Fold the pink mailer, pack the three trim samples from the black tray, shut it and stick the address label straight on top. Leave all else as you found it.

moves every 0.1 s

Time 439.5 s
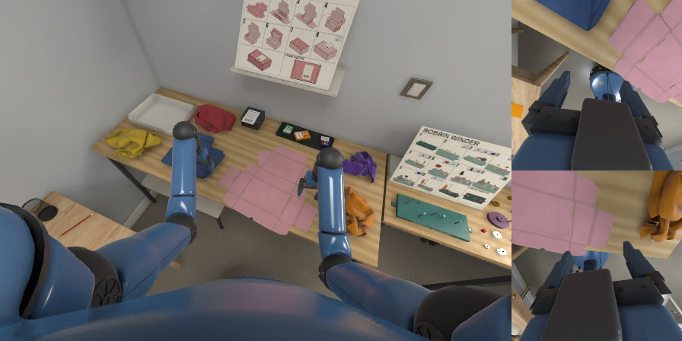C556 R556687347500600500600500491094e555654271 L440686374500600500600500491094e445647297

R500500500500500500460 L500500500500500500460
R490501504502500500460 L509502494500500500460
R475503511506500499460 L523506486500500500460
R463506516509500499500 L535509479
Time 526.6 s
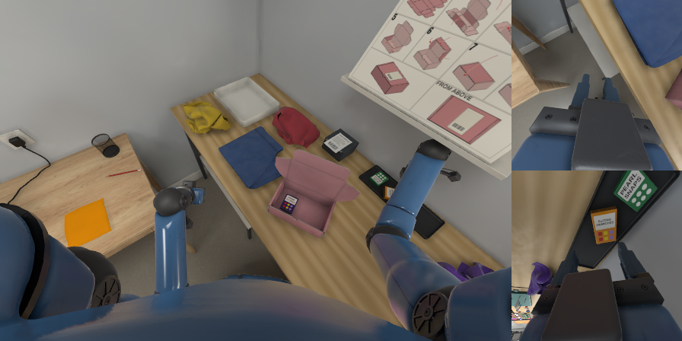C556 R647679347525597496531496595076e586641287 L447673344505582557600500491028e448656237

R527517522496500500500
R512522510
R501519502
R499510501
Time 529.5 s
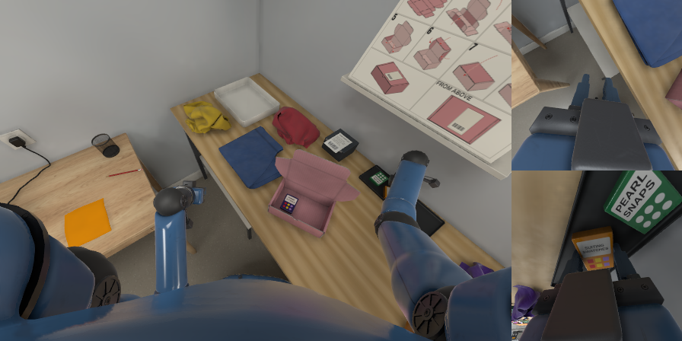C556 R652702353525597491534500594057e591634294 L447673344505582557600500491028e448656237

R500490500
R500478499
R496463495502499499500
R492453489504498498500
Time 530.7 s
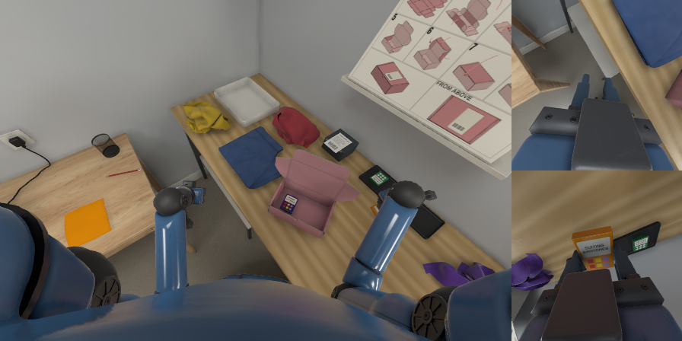C556 R618679325534592521464491593057e560657254 L447673344505582557600500491028e448656237

R452499467501472495500
R448499470500471495500
R444499478499473496500
R439500493498477499500
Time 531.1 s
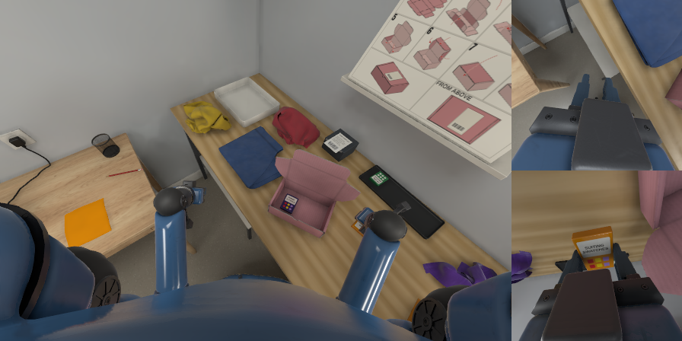C556 R598678314530589533433495574057e546656229 L447673344505582557600500491028e448656237

R437502509496481500500
R438503522495486501500
R439504529494489502500
R440507531493490503500
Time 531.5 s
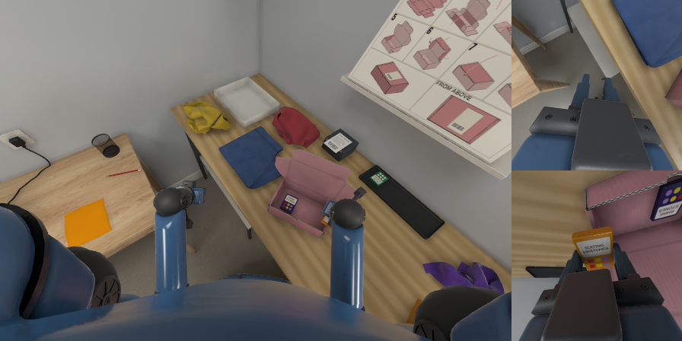C556 R567679323521592532417500556057e553657229 L447673344505582557600500491028e448656237

R447517527493491504500
R465536520492494505500
R482547512492497505500
R493542505
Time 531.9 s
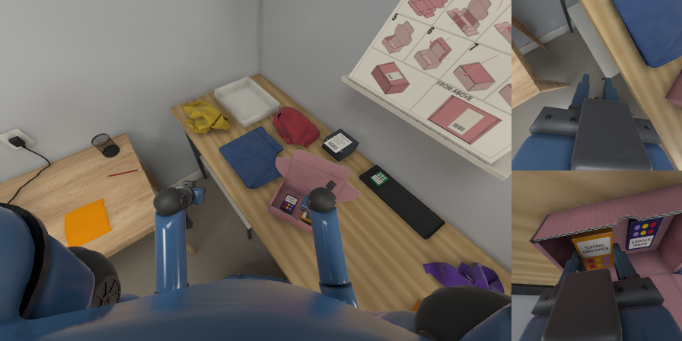C556 R555695330514596523413501549057e555658240 L447673344505582557600500491028e448656237

R499531501499500502500
R500519500500500501500
R500509500500500500510
R500503500500500500509
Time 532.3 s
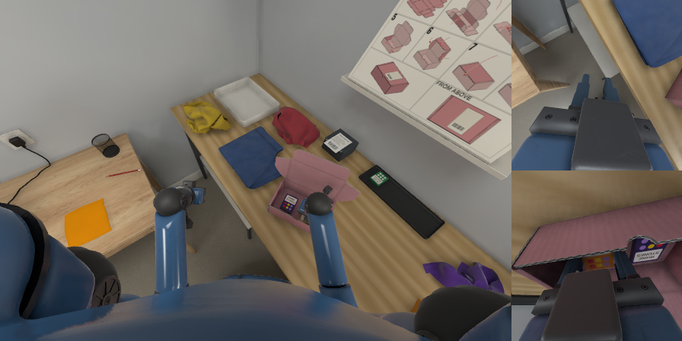C556 R554702330513597522413500549057e555658239 L447673344505582557600500491028e448656237

R500501500
hold
hold
hold
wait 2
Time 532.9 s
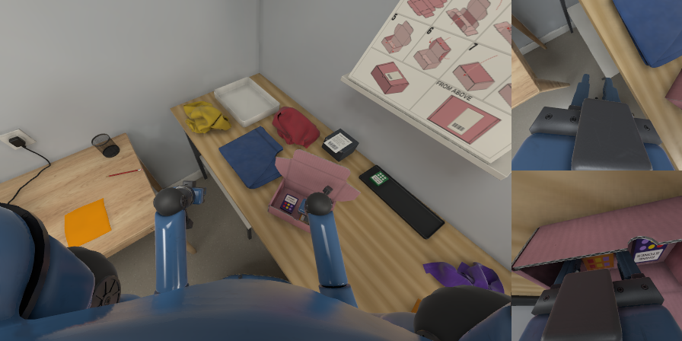C556 R554702330512597522413500549066e555658239 L447673344505582557600500491028e448656237

R500487500
R501472500
R503457499501503500500
R508450496501508501500
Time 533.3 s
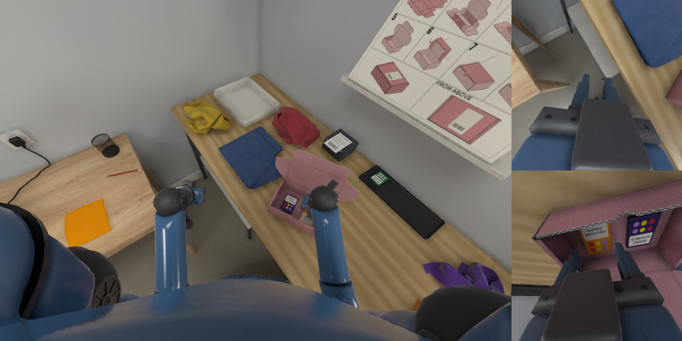C556 R555688330513596523415499552066e555658241 L447673344505582557600500491028e448656237

R518459490503518503500
R529474484505527505500
R534488481506531506500
R535496481507533506500
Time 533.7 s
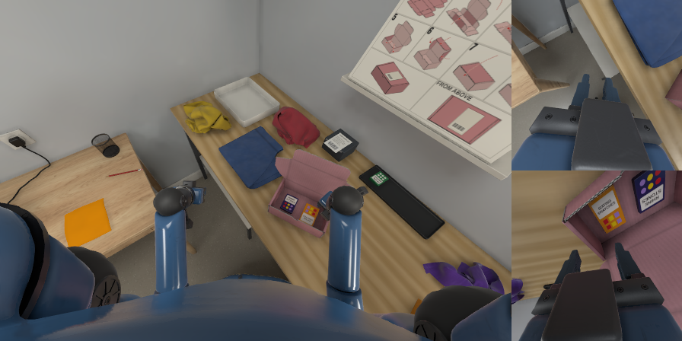C556 R568678323515596525442488581066e554658238 L447673344505582557600500491028e448656237

R535500481507533505500
R535500481506533505500
R534500481506533505500
R534500482507532505500
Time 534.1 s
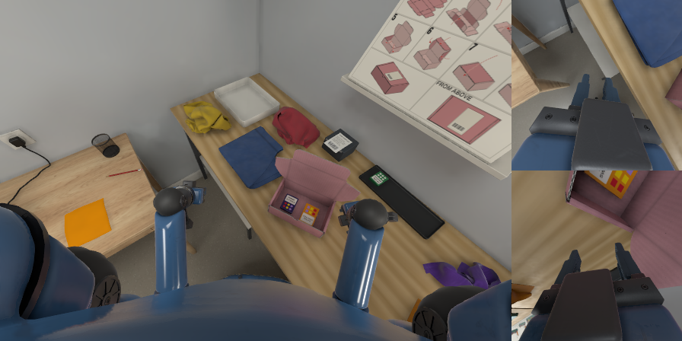C556 R583678315519595526489476596066e551657231 L447673344505582557600500491028e448656237

R534500486507532506500
R533500490507532506503
R530500497508532506500
R528500505509532506500
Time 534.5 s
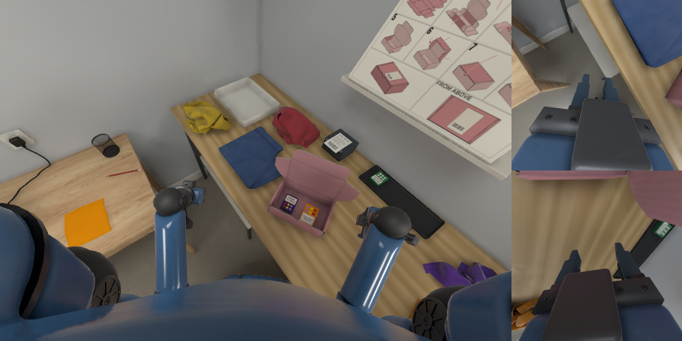C556 R596678312523593527537466586069e548657232 L447673344505582557600500491028e448656237

R526500514510531507500
R524500520511530507500
R522500523511530507500
R521499526511531508500
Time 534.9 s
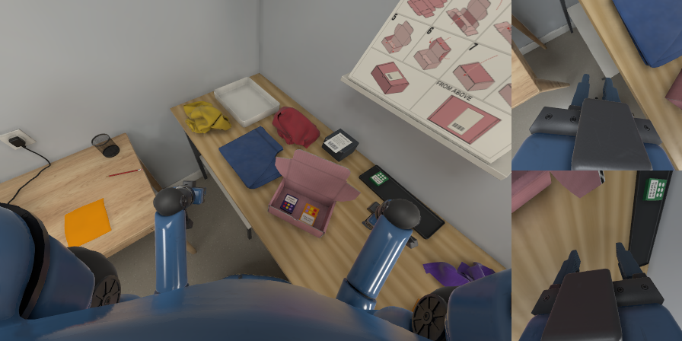C556 R606678320526592531571461558069e552658240 L447673344505582557600500491028e448656237

R521499529510531509500
R521499532510531510500
R521499533510531510500
R522500533510532510500
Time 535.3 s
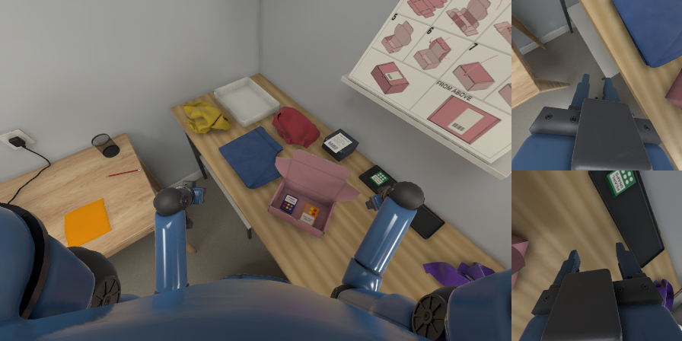C556 R616678335527591532595469506069e560657253 L447673344505582557600500491028e448656237

R522499534509532510500
R523498536508532510500
R525498539505533510500
R526499541503533510500
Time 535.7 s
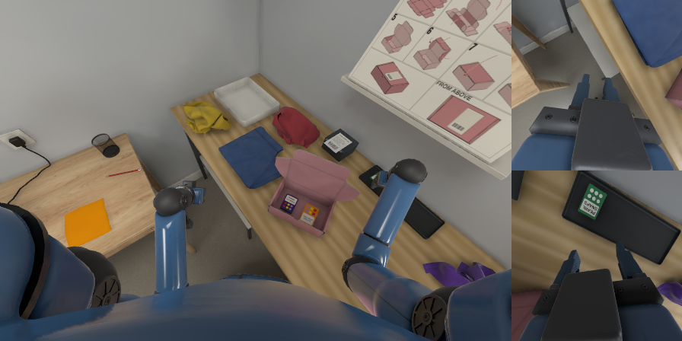C556 R626678349528592528591483463069e570653270 L447673344505582557600500491028e448656237

R526498542502533510500
R526499542501533510500
R525504540501531509500
R523511537501528508500
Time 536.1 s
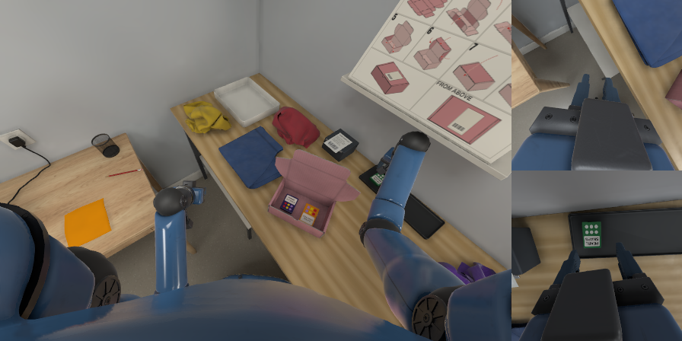C556 R638680370524596515560497420069e582640291 L447673344505582557600500491028e448656237

R515518524501519506500
R505523509501508502500
R500520501
R499510499
